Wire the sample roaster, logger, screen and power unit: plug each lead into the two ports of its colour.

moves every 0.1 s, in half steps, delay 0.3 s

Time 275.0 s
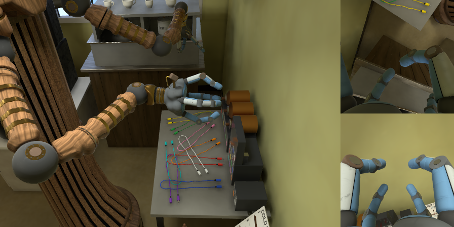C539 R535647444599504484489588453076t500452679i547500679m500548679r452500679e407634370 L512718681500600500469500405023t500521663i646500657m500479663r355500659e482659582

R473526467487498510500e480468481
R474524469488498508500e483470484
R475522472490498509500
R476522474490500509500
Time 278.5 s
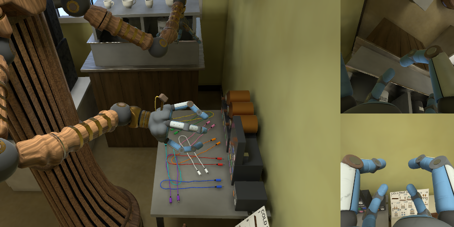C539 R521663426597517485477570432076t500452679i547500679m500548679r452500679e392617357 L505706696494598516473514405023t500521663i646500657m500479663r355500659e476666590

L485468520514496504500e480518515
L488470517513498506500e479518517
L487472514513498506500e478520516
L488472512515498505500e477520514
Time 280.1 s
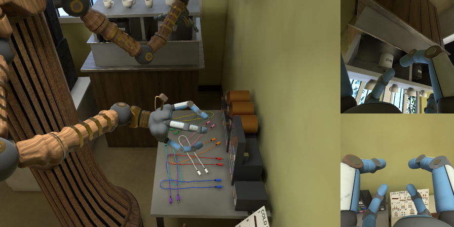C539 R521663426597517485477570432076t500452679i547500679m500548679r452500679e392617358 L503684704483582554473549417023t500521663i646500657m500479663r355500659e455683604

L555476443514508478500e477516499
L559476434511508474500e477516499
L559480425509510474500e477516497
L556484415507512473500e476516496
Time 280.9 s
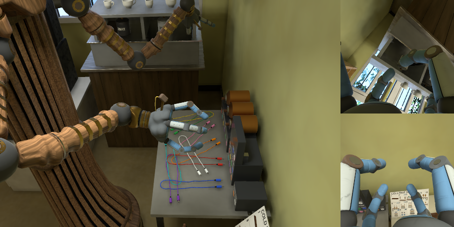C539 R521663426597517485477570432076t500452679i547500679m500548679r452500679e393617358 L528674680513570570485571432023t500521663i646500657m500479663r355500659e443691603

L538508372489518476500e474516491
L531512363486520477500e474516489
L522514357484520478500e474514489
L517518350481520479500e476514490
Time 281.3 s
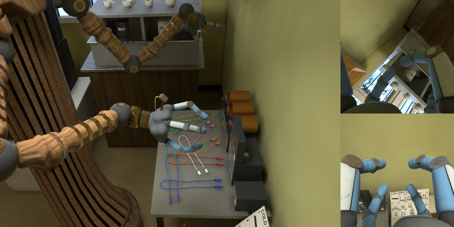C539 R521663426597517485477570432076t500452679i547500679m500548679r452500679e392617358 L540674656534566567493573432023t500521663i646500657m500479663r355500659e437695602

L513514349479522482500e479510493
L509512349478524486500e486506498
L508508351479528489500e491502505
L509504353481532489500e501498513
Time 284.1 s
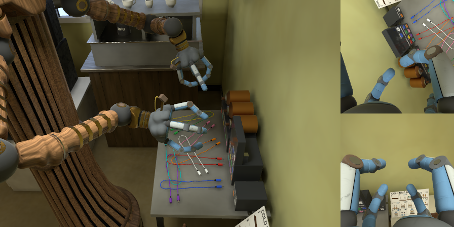C539 R521663426597517485477570432076t500452679i547500679m500548679r452500679e392617357 L528680524541588475409537480023t500521663i646500657m500479663r355500659e466650636

L466502507510510513500e523450503
L468502508508508512500e521450502
L469502511508506512500e520450500
L473498512510506513500e520450500
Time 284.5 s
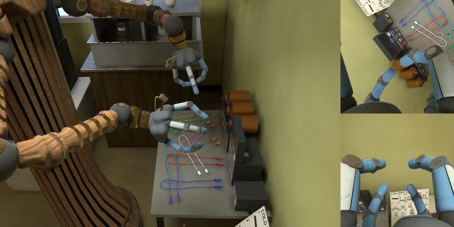C539 R521663426597517485477570432076t500452679i547500679m500548679r452500679e392617357 L521682525530593478405529490023t500521663i646500657m500479663r355500659e471638638

L473498512510506513500e519452497
L475498513509504510500e514458497
L475498513507504509500e512460498
L475498513507504509500e511466494
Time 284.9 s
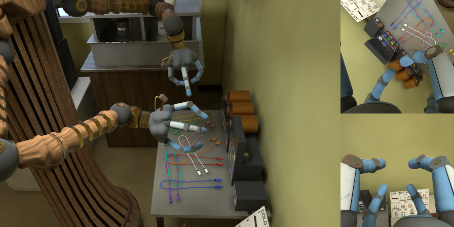C539 R521663426597517485477570432076t500452679i547500679m500548679r452500679e392617357 L515682527521596483402521497023t500521663i646500657m500479663r355500659e475627639

L477498514509502510500e513464495
L479496513508502508500e513466490
L482496512508502508500e511468494
L482496512506502507500e509468495
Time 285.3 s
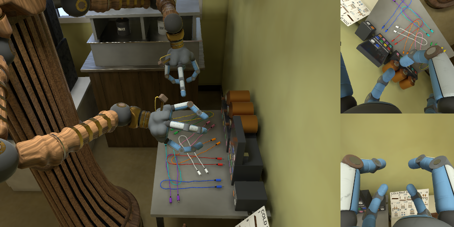C539 R521663426597517485477570432076t500452679i547500679m500548679r452500679e392617357 L509682530513598488401514501023t500521663i646500657m500479663r355500659e477618640

L482496512506502507500e508474492
L484494513506500507500e508476491
L484496511504500506500e507476494
L487496510504500506500e506480496
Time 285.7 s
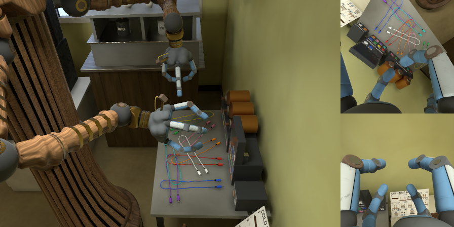C539 R521663426597517485477570432076t500452679i547500679m500548679r452500679e392617357 L505682533508599493400508503023t500521663i646500657m500479663r355500659e478610640

L488494508505500504500e507484494
Re508490501 L489496506503500503500e506488492
L491496507503500503500e504486495
L493496506503500503500
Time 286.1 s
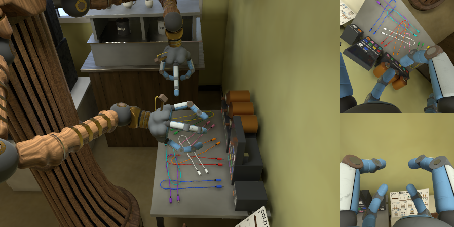C539 R521663426597517485477570432076t500452679i547500679m500548679r452500679e392617357 L502681535503600497400503504023t500521663i646500657m500479663r355500659e479605639

L491500505
hold
L495498502
L496498500502500501500
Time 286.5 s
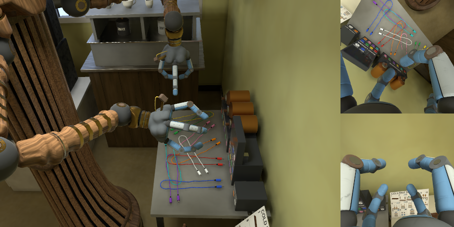C539 R521663426597517485477570432076t500452679i547500679m500548679r452500679e393616358 L501681536501600499400501504023t500521663i646500657m500479663r355500659e480602639

L497498501
hold
hold
hold
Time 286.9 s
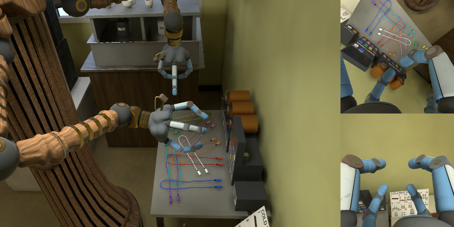C539 R521663426597517485477570432076t500452679i547500679m500548679r452500679e393616358 L500681537500600500400500504023t500521663i646500657m500479663r355500659e480602639

R497500501 L496500500
R497506501e502508501 L496506500e503504497
R497514501e502516501 L497514501e503512497
R496520500e502524501 L498520499e503522497
R496526500e503528499 L498526499e504532495
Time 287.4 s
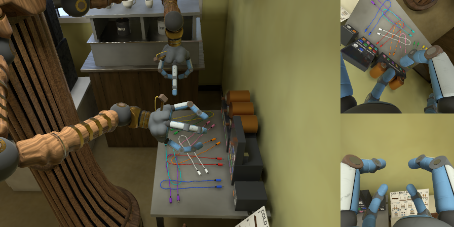C539 R521663426597517485477570432076t500452679i547500679m500548679r452500679e393616358 L500681537500600500400500504023t500521663i646500657m500479663r355500659e480602639

R497530501e504534502 L497530501e504536495
R497536501e504538502 L497536501e502538496
R497542501e504542502 L496542500e502542496
R497546501e504544502 L496544500e502546496
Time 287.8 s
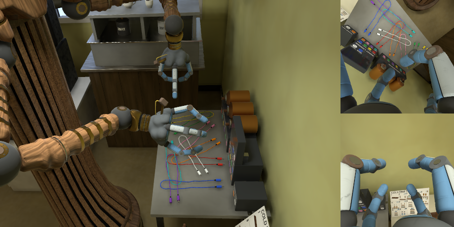C539 R521668426597517485477570432076t500452679i547500679m500548679r452500679e393621358 L500686537500600500400500504023t500521663i646500657m500479663r355500659e480606639

R497538501e504538502 L497538501e502540496
R496530500e502532501 L497532501e504534495
R496528498e503528499 L496528500e504532495
R498530499e504534500 L496532500e503536497
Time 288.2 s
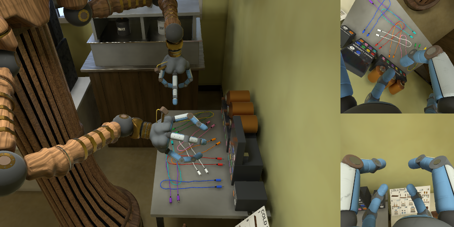C539 R521677426597517485477570432076t500452679i547500679m500548679r452500679e393630358 L500695537500600500400500504023t500521663i646500657m500479663r355500659e480615639

R497538501e504542502 L498538499e504544495
R497538501e504540502 L498538499e502542496
R497534501e504536502 L497534501e502536496
R497530501e503532499 L497530501e503534497
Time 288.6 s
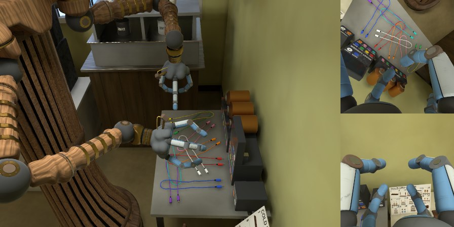C539 R521685426597517485477570432076t500452679i547500679m500548679r452500679e393637358 L500702537500600500400500504023t500521663i646500657m500479663r355500659e480622639

R497534501e503536499 L497534501e504538495
R496538500e502540501 L496540500e504544495
R496536500e502538501 L496536500e502540496
R498530499e504534502 L498530499e502534496
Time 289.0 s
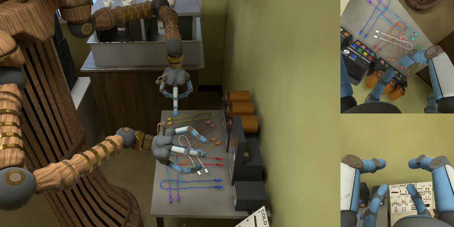C539 R521693426597517485477570432076t500452679i547500679m500548679r452500679e393645358 L500710537500600500400500504023t500521663i646500657m500479663r355500659e480630639

R498528499e504532502 L498528499e503532497
R497532501e504534502 L497532501e502534496
R497530501e503530499 L497530501e503532497
R497532501e504532500 L497532501e502536496
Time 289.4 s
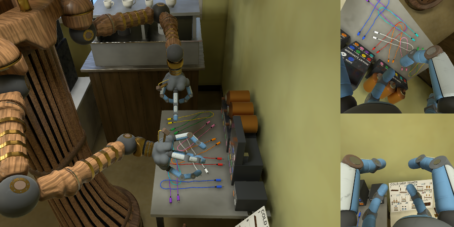C539 R521701426597517485477570432076t500452679i547500679m500548679r452500679e393653358 L500718537500600500400500504023t500521663i646500657m500479663r355500659e480638639

R497534501e504536502 L496534500e504540495
R497534501e502536501 L496534500e504538495
R497530501e502534501 L498532499e504534495
R497530501e504530500 L498530499e504532495
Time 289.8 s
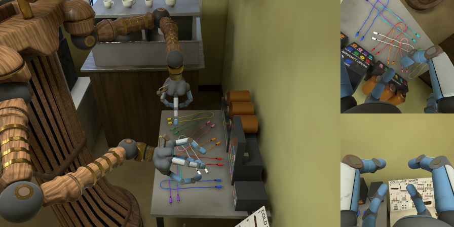C539 R521708426597517485477570432076t500452679i547500679m500548679r452500679e393660358 L500726537500600500400500504023t500521663i646500657m500479663r355500659e480645639

R496532500e503534499 L497532501e502536496
R497536501e502540501 L497536501e503542497
R498534499e502536501 L497534501e502538496
R498530499e502532501 L497530501e502532496
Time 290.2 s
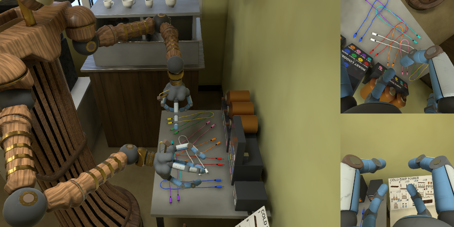C539 R521715426597517485477570432076t500452679i547500679m500548679r452500679e393668358 L500733537500600500400500504023t500521663i646500657m500479663r355500659e480653639

R497528501e504532502 L497530501e503532497
R497532501e503534499 L498534499e504536495
R497536501e503536499 L498534499e504540495
R497536501e502538501 L497534501e503540497
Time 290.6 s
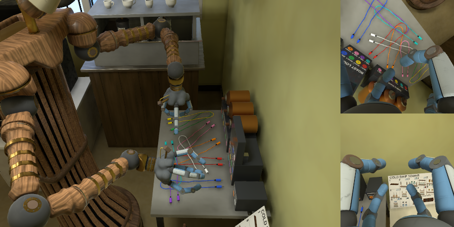C539 R521723426597517485477570432076t500452679i547500679m500548679r452500679e393676358 L500741537500600500400500504023t500521663i646500657m500479663r355500659e480660639

R497532501e502534501 L496532500e503536497
R496532500e502532501 L496532500e503534497
R496530498e502530501 L497530501e503534497
R498526499e502530501 L497528501e503532497
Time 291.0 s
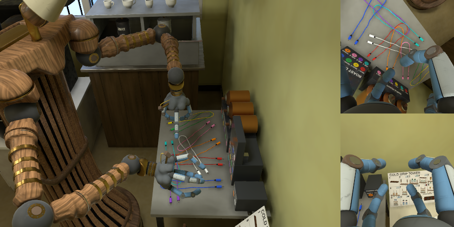C539 R521731426597517485477570432076t500452679i547500679m500548679r452500679e393683358 L500748537500600500400500504023t500521663i646500657m500479663r355500659e480668639

R499524502e504528500 L498526499e503528497
R497534501e504536502 L498534499e503536497
R497534501e503534499 L498532499e503538497
R497538501e504540502 L497536501e503540497
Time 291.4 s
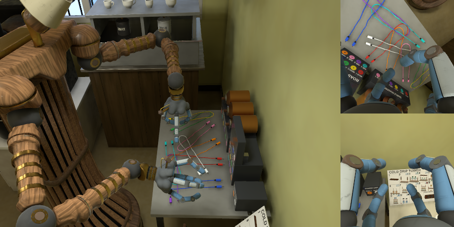C539 R521738426597517485477570432076t500452679i547500679m500548679r452500679e393690358 L500755537500600500400500504023t500521663i646500657m500479663r355500659e480675639

R497536501e502540501 L497536501e501540498
R497532501e502534501 L497532501e503536497
R498528499e502530501 L497528501e503532497
R498528499e502530501 L497530501e503532497
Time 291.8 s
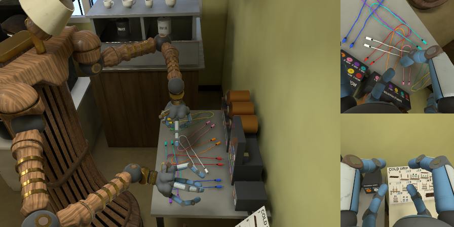C539 R521745426597517485477570432076t500452679i547500679m500548679r452500679e393698358 L500763537500600500400500504023t500521663i646500657m500479663r355500659e480683639

R497526501e503528499 L498528499e503532497
R497532501e503534499 L498532499e502536496
R497536501e502538501 L498536499e503538497
R498532499e502534501 L497532501e502534496
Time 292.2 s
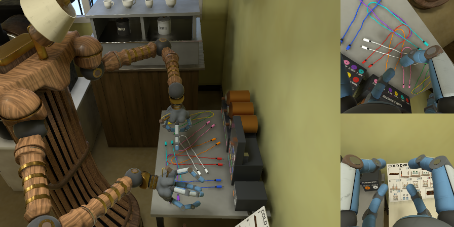C539 R521752426597517485477570432076t500452679i547500679m500548679r452500679e393705358 L500770537500600500400500504023t500521663i646500657m500479663r355500659e480690639

R498526499e503528499 L497526501e501530498
R497518501e503524499 L497518501e503528497
R497512501e503518499 L498512499e502520496
Re503508499
